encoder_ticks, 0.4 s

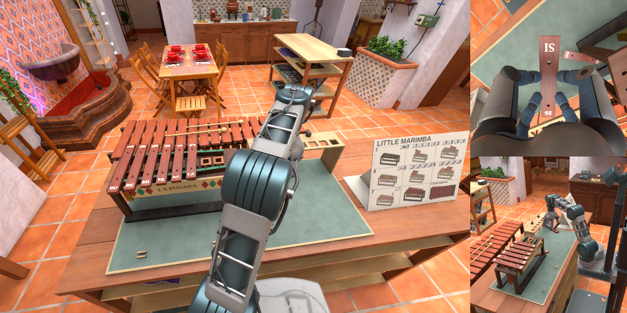R joints -78 110 24 70 2 85 -46, 457 -66 233, 0 0 -100, 98 21 0, 43, tips 0 -31 156, 32 0 157, 0 31 157, -32 0 157. Torso joints 586. Base. Head -8 43. Camera 22 151 724, 73 -10 -68, -14 -99 0
1158,3299,2326,2847,2075,3019,1520,43,0,-31,156,32,0,157,0,31,157,-32,0,157,586,0,0,2048,1958,2536

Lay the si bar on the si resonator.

1162,3174,2307,2794,2032,3089,1515,28,0,-13,149,3,0,143,2,2,142,-4,0,144,586,0,0,2048,1957,2536
